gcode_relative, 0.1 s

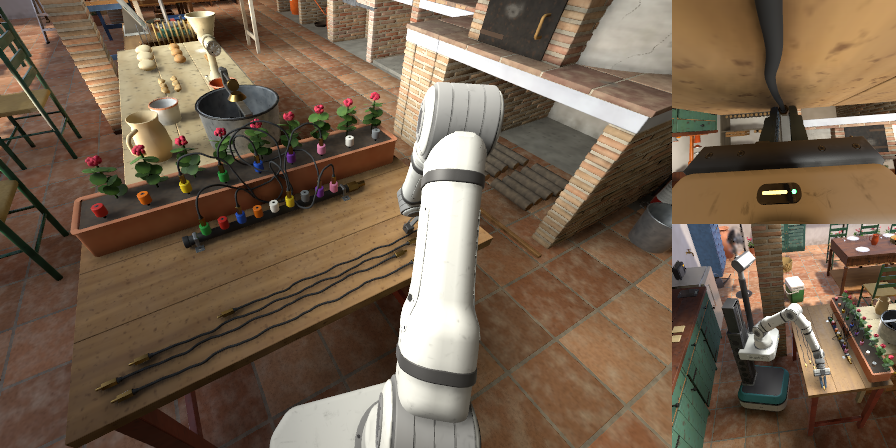R 569 -372 815, 21 -79 -57, 97 25 0, 13. Base. Camera 2 131 1446, 68 -16 -71, -23 -97 0

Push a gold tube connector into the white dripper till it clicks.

G91 G1 X0.1 Y0.0 Z8.9 A0.0 B0.0 C0.0 S0.2
